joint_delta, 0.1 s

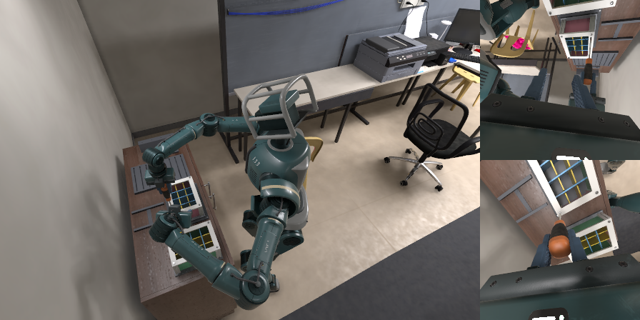R joints 103 -14 -91 46 101 -97 139, 507 107 1087, 0 -2 -100, -98 -18 0, 29. L joints 109 78 -91 106 -43 82 -58, 389 258 1161, 1 -71 -71, 100 1 0, 46. Torso joints 419. Base. Camera 141 758 1975, 4 -69 -72, -100 -6 -1

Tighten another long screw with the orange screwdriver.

R499504506510493501213471 L499501500501500499499500 T501 B500500500
